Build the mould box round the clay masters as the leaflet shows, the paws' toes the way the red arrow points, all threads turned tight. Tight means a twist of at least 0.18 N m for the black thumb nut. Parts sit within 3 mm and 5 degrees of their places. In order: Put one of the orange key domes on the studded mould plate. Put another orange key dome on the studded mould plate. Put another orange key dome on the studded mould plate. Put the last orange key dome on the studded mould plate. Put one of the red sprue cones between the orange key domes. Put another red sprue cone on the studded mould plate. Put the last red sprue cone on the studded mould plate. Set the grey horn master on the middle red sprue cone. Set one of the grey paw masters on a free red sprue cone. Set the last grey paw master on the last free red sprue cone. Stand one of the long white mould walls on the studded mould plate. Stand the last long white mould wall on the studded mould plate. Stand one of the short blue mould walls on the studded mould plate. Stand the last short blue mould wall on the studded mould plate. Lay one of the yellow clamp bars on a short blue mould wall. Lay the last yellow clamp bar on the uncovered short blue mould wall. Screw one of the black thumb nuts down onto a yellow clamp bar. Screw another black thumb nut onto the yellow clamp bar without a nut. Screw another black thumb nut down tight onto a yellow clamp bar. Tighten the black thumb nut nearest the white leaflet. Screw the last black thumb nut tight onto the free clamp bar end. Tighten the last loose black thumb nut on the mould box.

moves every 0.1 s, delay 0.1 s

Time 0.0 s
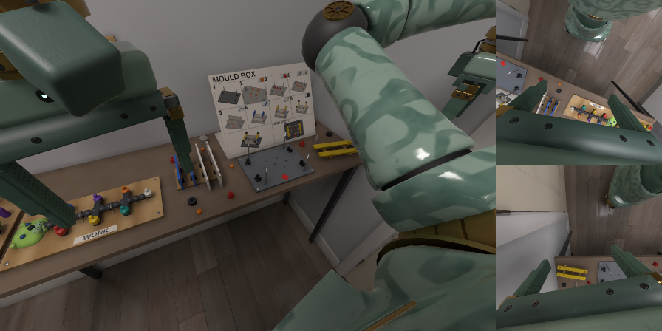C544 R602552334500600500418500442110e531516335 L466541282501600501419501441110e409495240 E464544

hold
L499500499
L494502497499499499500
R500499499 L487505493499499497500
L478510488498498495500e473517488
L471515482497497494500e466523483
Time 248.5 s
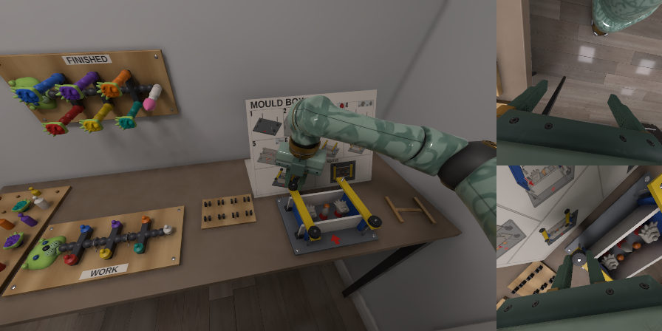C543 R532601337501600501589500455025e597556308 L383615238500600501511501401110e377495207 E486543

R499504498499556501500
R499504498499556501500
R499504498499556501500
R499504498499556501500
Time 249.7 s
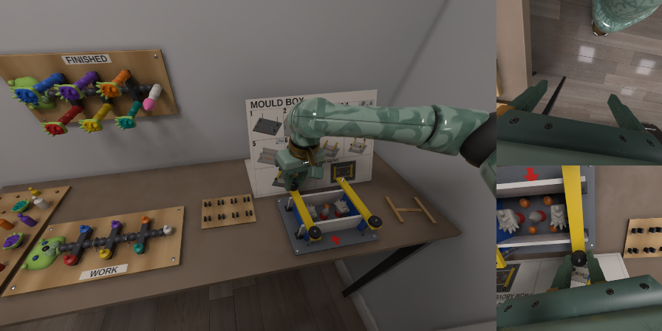C543 R532602337501600501402501478026e597542309 L383615238500600501511501401110e377495207 E486543

R499500498499535500500
hold
R499500499500504501500
hold
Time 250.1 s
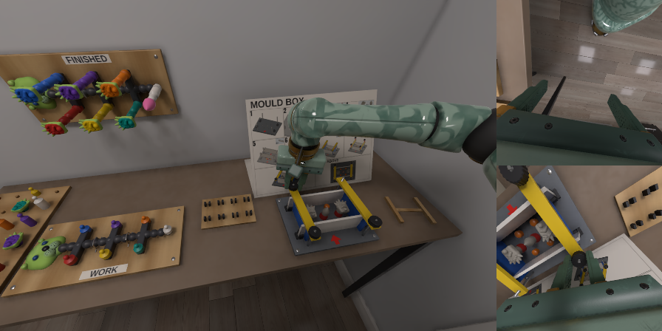C543 R531602336501600500401501517025e597540309 L383615238500600501511501401110e377495207 E486543

hold
R499500499500502501510
hold
R500500499500501500500
hold
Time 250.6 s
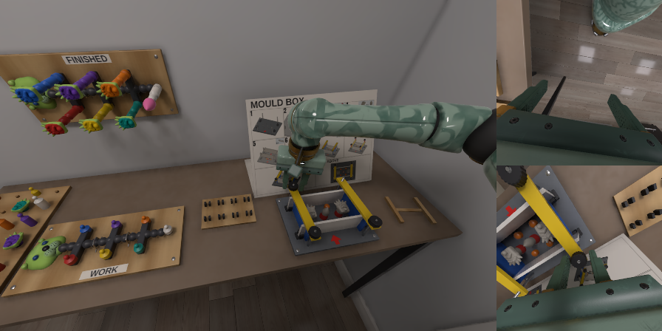C543 R531603336501600500402500518035e598540309 L383615238500600501511501401110e377495207 E486543

R500497500
R501489500
R504481501
R517480506503500500500
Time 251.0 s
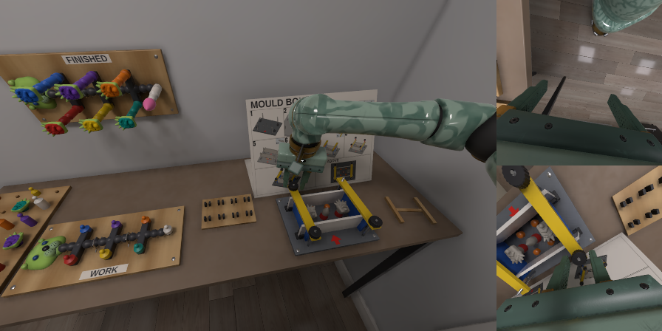C543 R532598337501600501402500518035e598538308 L383615238500600501511501401110e377495207 E486543

R531484511506499500500
R543489515509498500500
R550493518510497500500
R553496519511497499500
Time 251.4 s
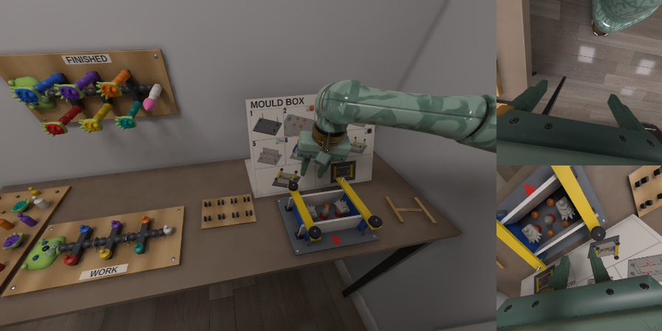C543 R546593342500599511401498516035e607537302 L383615238500600501511501401110e377495207 E486543

R553498519513497498500
R553499519514497499500
R553499518514497499500
R553499518514497498500
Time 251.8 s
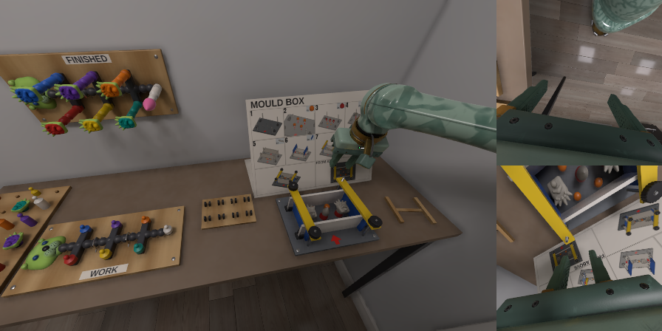C543 R569593350500596529401497511035e621540287 L383615238500600501511501401110e377495207 E486543

R553499518515497498500
R554500518515497498500
R554501517515497498500
R553502518514498498500
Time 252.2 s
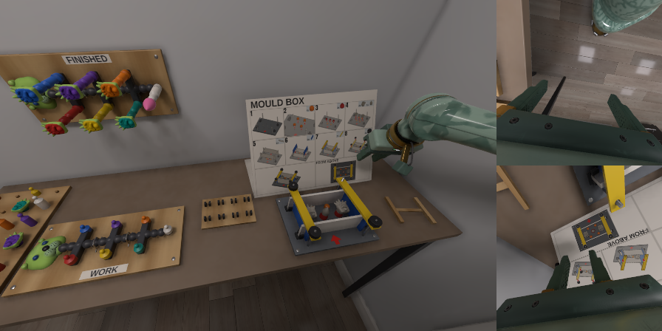C543 R596593359501586551400498505035e631541268 L383615238500600501511501401110e377495207 E486543

R551504520514498498500
R546509526514498498500
R539515533513499499500
R528520540512499499500
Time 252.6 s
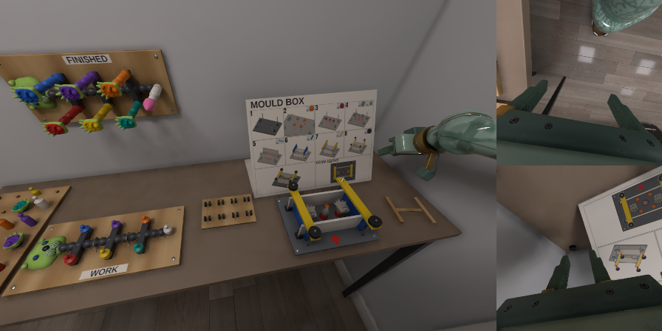C543 R616597370501574567400500502035e632542265 L383615238500600501511501401110e377495207 E486543

R519523543511500500500
R509521538509500500500
R502517528506500500500
R499509515
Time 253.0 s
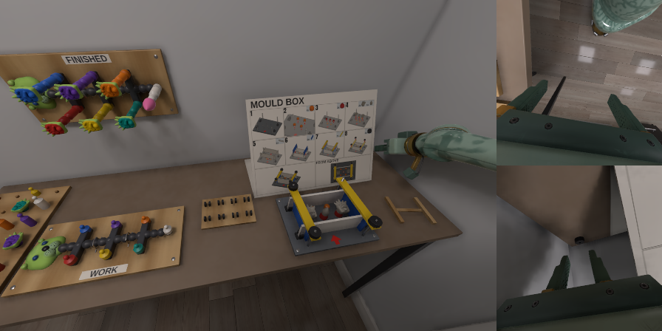C543 R622604384502566575400501501035e629545273 L383615238500600501511501401110e377495207 E486543

R498503506
hold
hold
hold
hold
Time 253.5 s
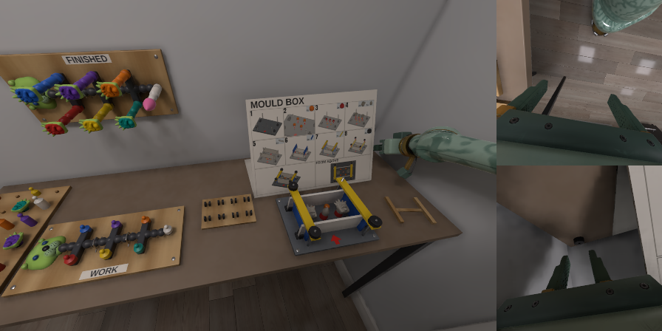C543 R622606387502565576400500502035e627547277 L383615238500600501511501401110e377495207 E486543

hold
R499500500
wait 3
R500506507501501500500e495499510
R501513516e489503519
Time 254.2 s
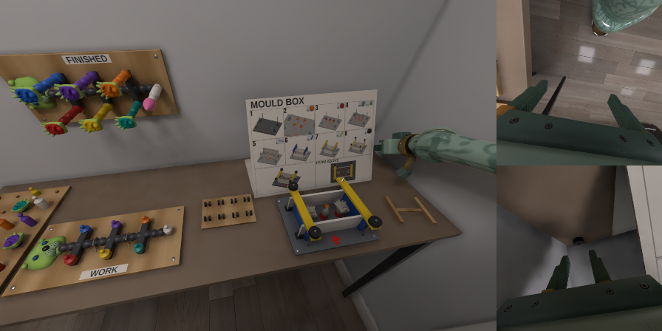C543 R621607388502564576400500502035e626547279 L383615238500600501511501401110e377495207 E486543

R501515520
R501517519
R501514518
R501513516
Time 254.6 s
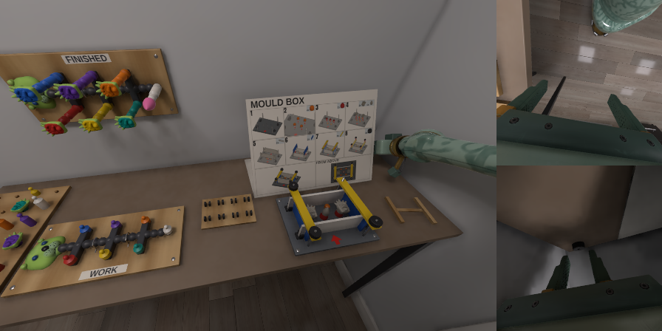C543 R622613395502564577400500502035e621549286 L383615238500600501511501401110e377495207 E486543

R501513515500501500500
R501511513
R501507507
R501502502
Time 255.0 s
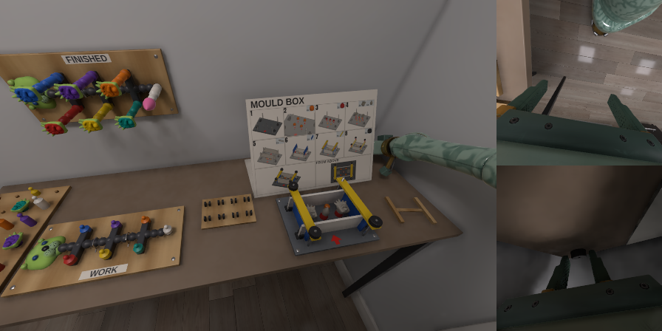C543 R622619402502564577400500503035e614554294 L383615238500600501511501401110e377495207 E486543

hold
R500499500500500500465
hold
hold
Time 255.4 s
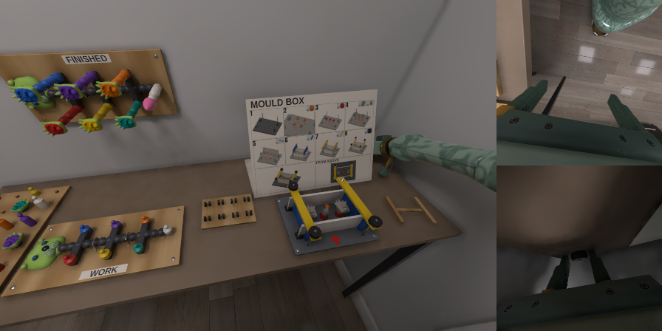C543 R622619402502564577400500503028e614555294 L383615238500600501511501401110e377495207 E486543

hold
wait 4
R501499500
hold
hold
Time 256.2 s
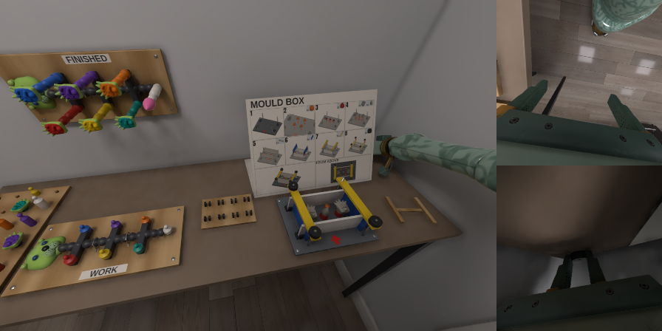C543 R622619402502564577400500503026e614555294 L383615238500600501511501401110e377495207 E486543

hold
R500491489499497499500
R499482478497494499500
R498474466495489498500
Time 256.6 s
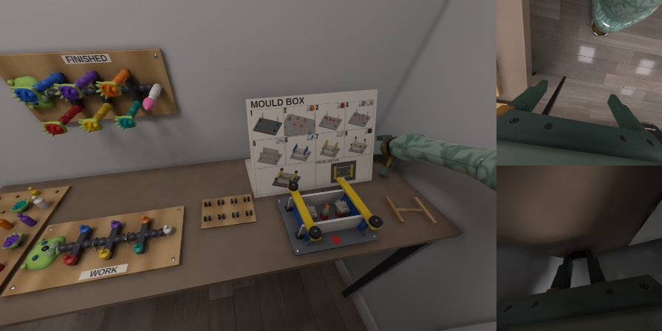C543 R622618401502565576400501501026e616553292 L383615238500600501511501401110e377495206 E486543

R496471459493484497500
R493473457493481497500
R489476458493480498500
R482476459494477499500
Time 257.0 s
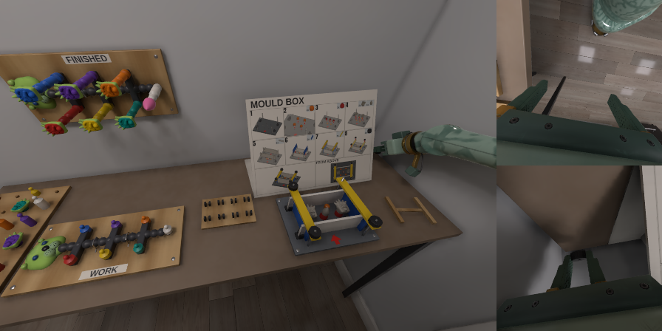C543 R620607385489571570402504481026e627546278 L383615238500600501511501401110e377495207 E486543

R475475458494475499500
R470474458496473500500
R468473458497471501500
R465474458499471503500
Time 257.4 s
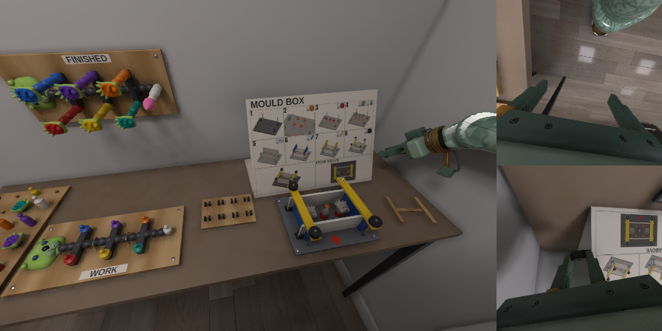C543 R609595365465576554418503443026e633541263 L383615238500600501511501401110e377495207 E486543

R462476459500472504500
R458480463502473506500
R453487468503474507500
R448497477504477507500
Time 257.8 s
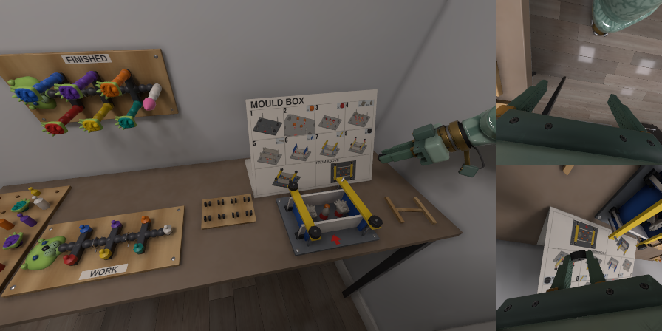C543 R592586349442573537447501415026e634540257 L383615238500600501511501401110e377495207 E486543

R448506485504480507500
R456511494502486507500
R469512499500492505500
R484507500500497503500
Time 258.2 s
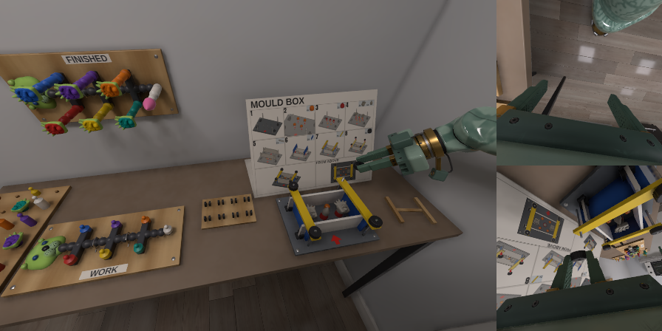C543 R573588343429566524469501405026e633541262 L383615238500600501511501401110e377495207 E486543

R495502500
hold
hold
R499509498
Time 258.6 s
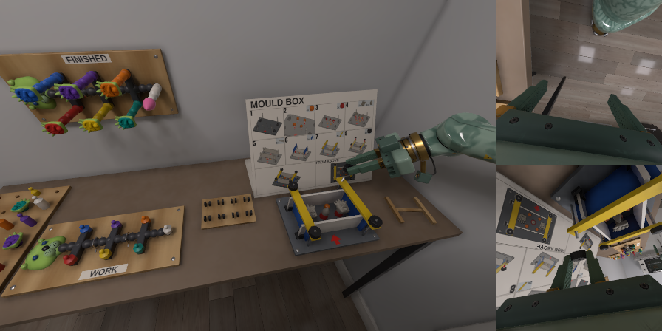C543 R569590344426564522471500404026e632542265 L383615238500600501511501401110e377495207 E486543

R498517497
R499516498501500500500
R500513499
R500512499
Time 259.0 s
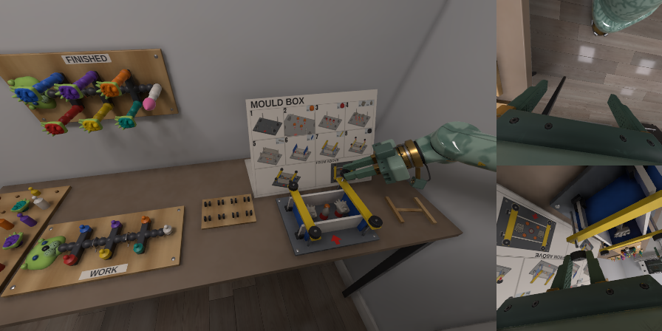C543 R569596343426564522471501404026e632542265 L383615238500600501511501401110e377495207 E486543

R500511500
R500506500
hold
hold
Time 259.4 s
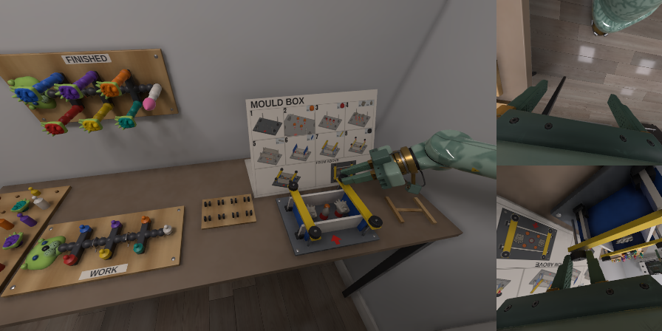C543 R568600343426564522471500404026e632543266 L383615238500600501511501401110e377495207 E486543

R500501499500500500511
hold
hold
hold
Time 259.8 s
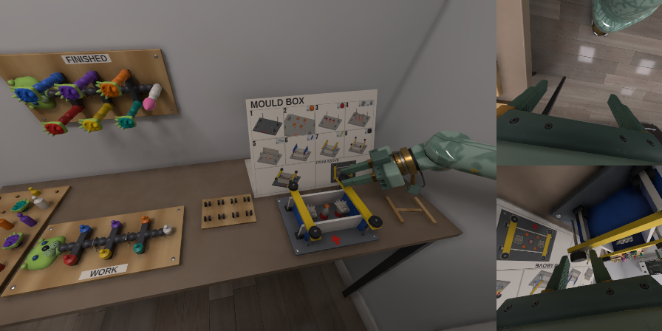C543 R568600343426564522471500404037e632543266 L383615238500600501511501401110e377495207 E486543

R500499500500489495500
R500499500499468487500
R500500500500454481500
R500501500502450479500
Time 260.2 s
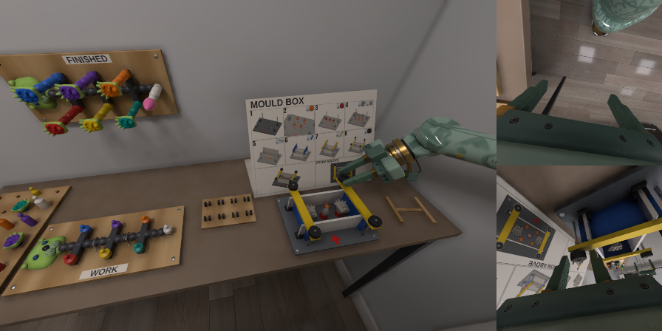C543 R569600343434575494511502401037e626545278 L383615238500600501511501401110e377495207 E486543

R501500499506450480500e469498547
R501500499511450481500
R502500499514450483500
R501500499516449486500
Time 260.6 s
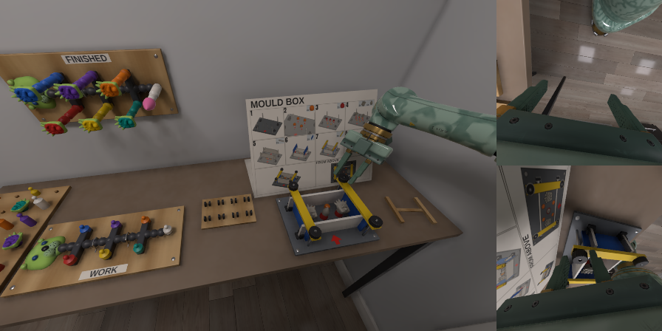C543 R569600343468590471570502428037e617544292 L383615238500600501511501401110e377495207 E486543

R501499499519449490500
R501500499520450494500
R501500499519451498500
R500499500516451501500e511502487
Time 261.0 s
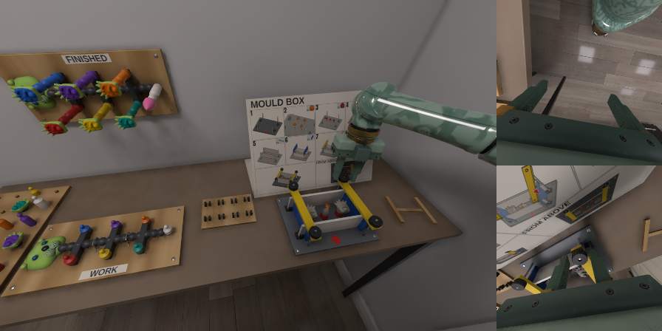C543 R570600343499599487600501497037e615545294 L383615238500600501511501401110e377495207 E486543

R500499500510450503500
R500500499504450502500
R500500499501450501500
R500500500500450500500
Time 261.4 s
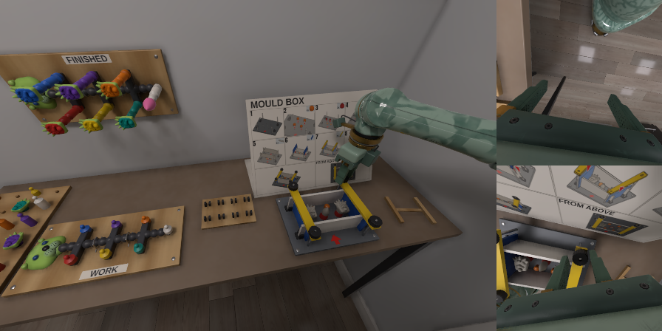C543 R570600343500600500575500566037e619547290 L383615238500600501511501401110e377495207 E486543

R499500500500475500463
R500500499500518500500
R500499499500548500500
R499499498500559500500
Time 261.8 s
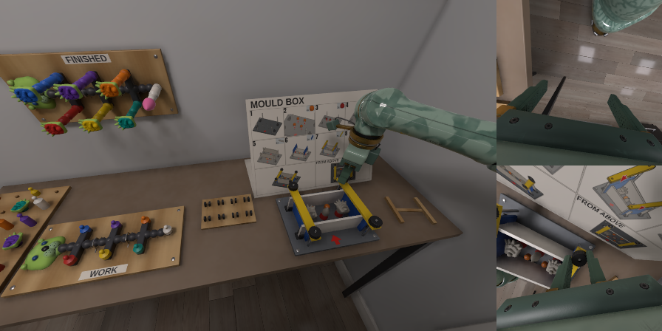C543 R570600343501600500568500573027e618548290 L383615238500600501511501401110e377495206 E486543

R499499498500560500500e500491501
R499499498500560500500
R499499498499561500500
R499499498499561500500
